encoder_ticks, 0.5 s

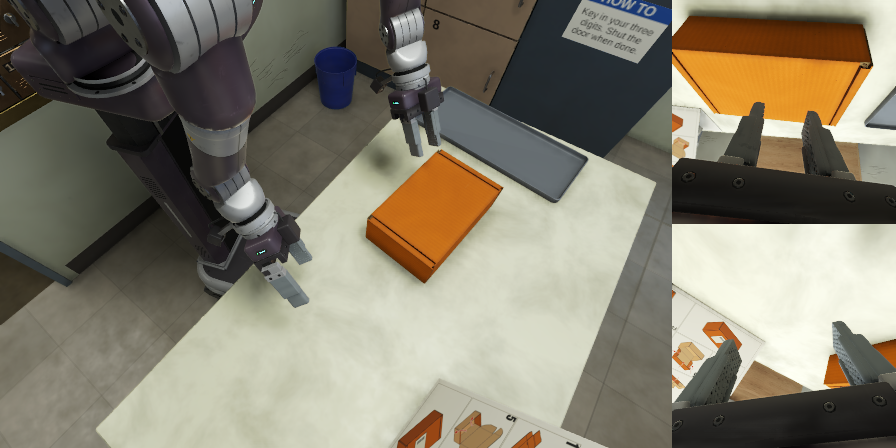R joints 24 41 52 107 -1 -56 -46, 358 -319 940, 53 -22 -82, -27 87 -41, 94. L joints -15 47 35 86 -38 -22 18, 515 17 967, 42 -35 -84, 60 80 -3, 40. Torso joints 892. Base. Camera 491 -524 1519, -15 48 -86, 96 29 -1
2324,2520,2645,3270,2034,1406,1522,94,1883,2583,2442,3022,1614,1796,2250,40,892,0,0,2048

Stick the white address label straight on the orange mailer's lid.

2630,2531,2629,3193,1806,1372,1239,94,1939,2703,2267,2998,1184,1733,2419,22,892,0,0,2048
